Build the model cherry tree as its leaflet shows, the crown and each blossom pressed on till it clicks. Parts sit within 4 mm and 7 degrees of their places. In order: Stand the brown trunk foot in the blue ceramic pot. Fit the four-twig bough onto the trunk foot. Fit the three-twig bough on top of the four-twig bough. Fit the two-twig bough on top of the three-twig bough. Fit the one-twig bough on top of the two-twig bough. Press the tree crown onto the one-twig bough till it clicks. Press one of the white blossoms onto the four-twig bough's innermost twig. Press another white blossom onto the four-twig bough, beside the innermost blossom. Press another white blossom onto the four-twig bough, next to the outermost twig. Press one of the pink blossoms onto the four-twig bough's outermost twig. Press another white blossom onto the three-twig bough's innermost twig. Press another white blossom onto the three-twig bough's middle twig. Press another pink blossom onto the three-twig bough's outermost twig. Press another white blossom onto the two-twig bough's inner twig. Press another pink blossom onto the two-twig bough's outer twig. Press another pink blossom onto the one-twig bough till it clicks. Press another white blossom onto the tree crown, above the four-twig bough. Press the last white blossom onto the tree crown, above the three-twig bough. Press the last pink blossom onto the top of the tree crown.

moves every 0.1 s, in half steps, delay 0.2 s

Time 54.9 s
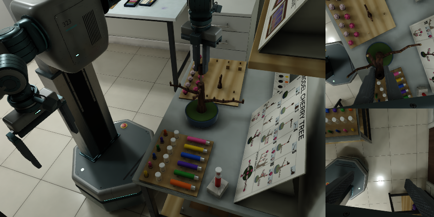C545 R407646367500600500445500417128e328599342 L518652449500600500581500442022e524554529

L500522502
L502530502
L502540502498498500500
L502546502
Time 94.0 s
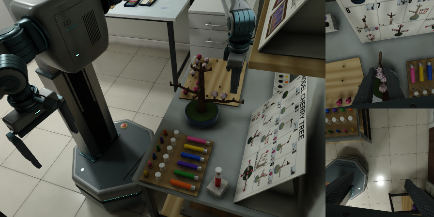C545 R407646367500600500445500417128e328599342 L548669439500600501464501407025e534587522

L500526502e500512492
L500518502
L499514504
L499512504
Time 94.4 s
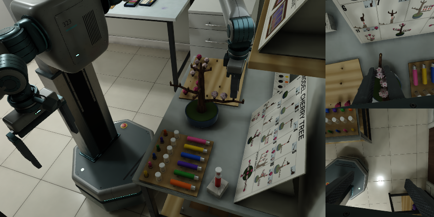C545 R407646367500600500445500417128e328599342 L548674439501600501464502407025e534590521

hold
L500504502
hold
hold
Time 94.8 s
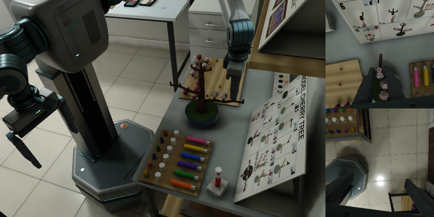C545 R407646367500600500445500417128e328599342 L548676439501600501464502407025e534590521

hold
L500506502500498502500
L502514502501498504500
L502518502501500504500
L502518502503500505500
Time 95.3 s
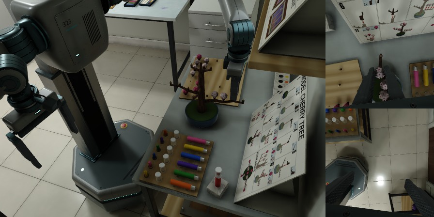C545 R407646367500600500445500417128e328599342 L548677439500600502464501407025e534591520

L502520502501500504500
L503522503501500504500
L503522505501500504500
L501518504
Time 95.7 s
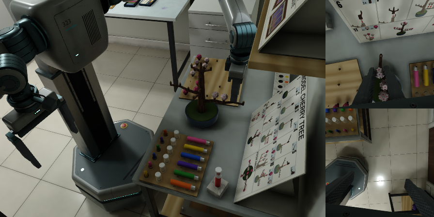C545 R406646367500600500445500417128e328599342 L548679438497600502464501407025e534593519

L497506505500500498500
L494492507497500493500
L494482507498500491500
L496476507497500493500
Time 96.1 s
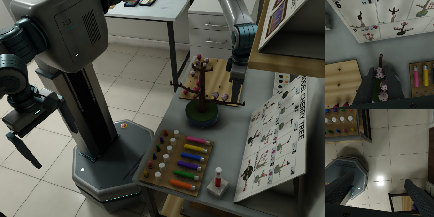C545 R407646367500600500445500417128e328599342 L548679438497600503464501407025e534594518

L499478506
hold
hold
L502490500
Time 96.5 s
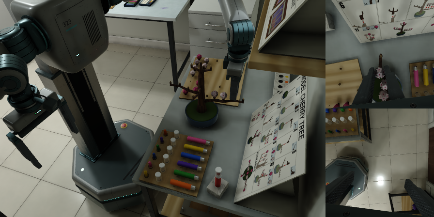C545 R407646367500600500445500417128e328599342 L548676439500600502464502407025e535591521

hold
hold
L502492500498500500513
hold
L499496504500500500500
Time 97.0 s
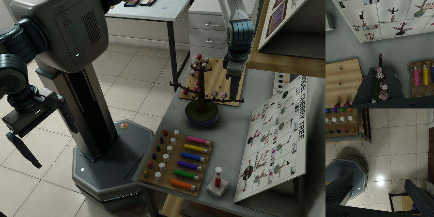C545 R407646367500600500445500417128e328599342 L548676439500600502464502407030e534591521

hold
L499492504
L500478502e497488495
L497464505e496476499
L493454513
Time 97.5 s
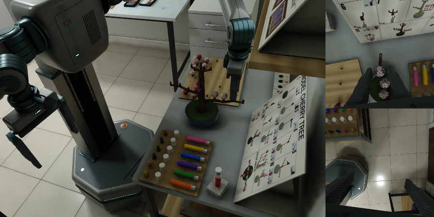C545 R407646367500600500445500417128e328599342 L548674439500600501464502407038e534590521

L486442528
L475432546498500498500
L468420562
L459412575
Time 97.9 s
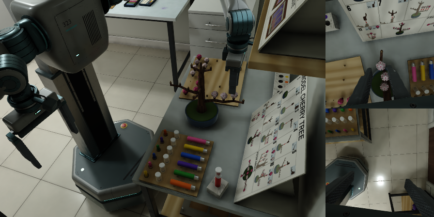C545 R407646367500600500445500417128e328599342 L546667441501600501464502407038e534586523

L451404581498498498500e494442581
L446400586e489440586
L438398593498498498500e485442593
L432398600498498498500e480444596
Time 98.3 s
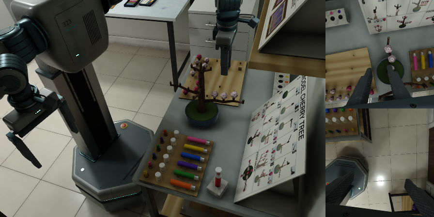C545 R407646367500600500445500417128e328599342 L540653453503600500464501407038e534577536

L425404604499498496500
L421418605499498496500
L423446597499498496500
L430482583499498496500
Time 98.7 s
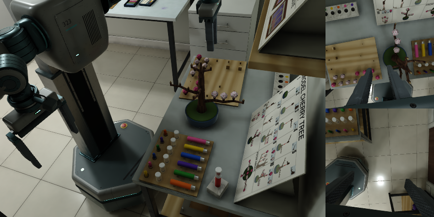C545 R407646367500600500445500417128e328599342 L528636469506600499465501406038e531567553

L440526566499498496500
L449572552497498493500e500524535
L462610541497498493500
L471638530497498493500
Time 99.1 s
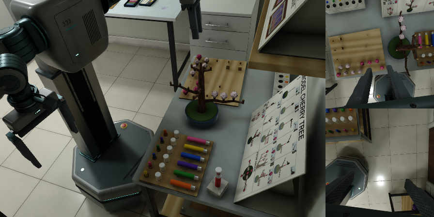C545 R407646367500600500445500417128e328599342 L517634482510599497466501406038e528565566

L481654522497498495500
L488662516e528586486
L495664513497498497500e526590485
L497660512e523592481
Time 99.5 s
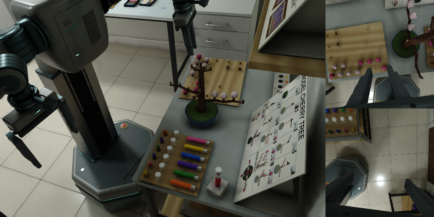C545 R407646367500600500445500417128e328599342 L512661487514599496468501405038e531578568

L499648512497498495500e520590484
L501628513
L504600511
L503568507
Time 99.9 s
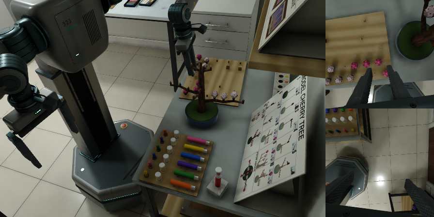C545 R407646367500600500445500417128e328599342 L512684488515599495469500405038e534589565

L503540505
hold
L500506502
hold
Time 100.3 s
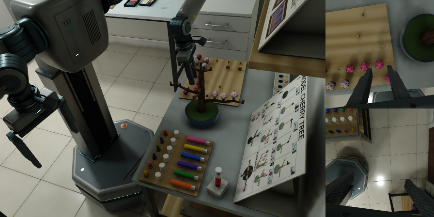C545 R407646367500600500445500417128e328599342 L513696489516599495469500405038e535598564

hold
hold
L502514500
L506530501
L510554500500500498500
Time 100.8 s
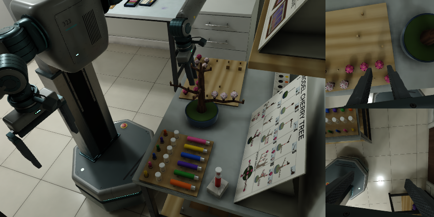C545 R407646367500600500445500417128e328599342 L513697489516599495469500405038e536599564

L513568499e504540484
L511564496498500498500e504534484
L509548498
L504526501
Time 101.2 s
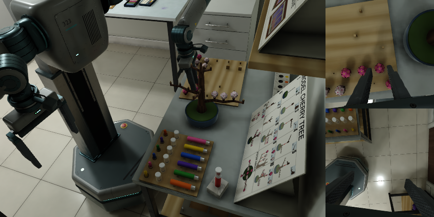C545 R407646367500600500445500417128e328599342 L515707488517598495469501405038e536605562

L502512502500500500462
hold
hold
hold
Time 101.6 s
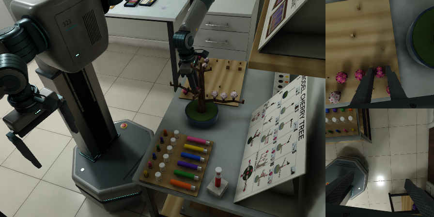C545 R407646367500600500445500417128e328599342 L516710488517598495469500405025e536607561

L500496502
L500484502
L500468500
L502440498
L507414495
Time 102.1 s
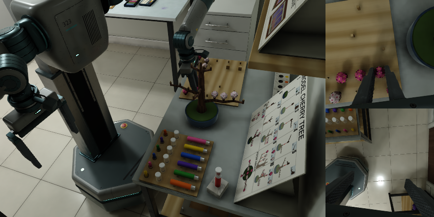C545 R407646367500600500445500417128e328599342 L516710488517598495469500405025e536607562

L517384489e495428515
L526362483e491410512
L537352473500502500500e488404508
L546350461e488408499
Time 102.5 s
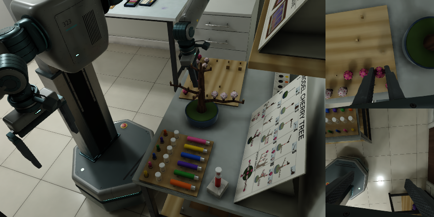C545 R407646367500600500445500417128e328599342 L517697487517598494469500405025e536599564

L557360447500504500500e489420483
L567374431e493432459
L575402412500504500500e500452438
L579430395500504500500e503468413
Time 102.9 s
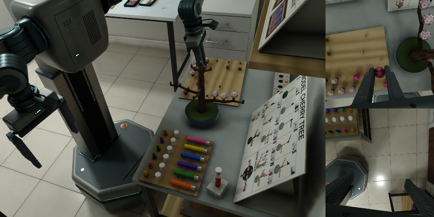C545 R407646367500600500445500417128e328599342 L525673481517598494468500405025e534584565

L582466381500504500500e508490393
L582492371e507506377
L579520368498504500500e505522368
L572536371
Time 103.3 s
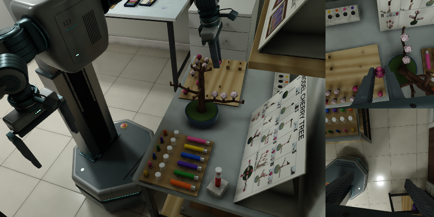C545 R407646367500600500445500417128e328599342 L540659462516599495465501406025e534577547

L560542386
L550542407
L535534434
L521528460
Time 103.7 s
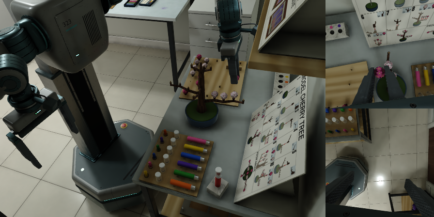C545 R407646367500600500445500417128e328599342 L551664441515599495464500407025e534583527

L511516480
hold
hold
hold
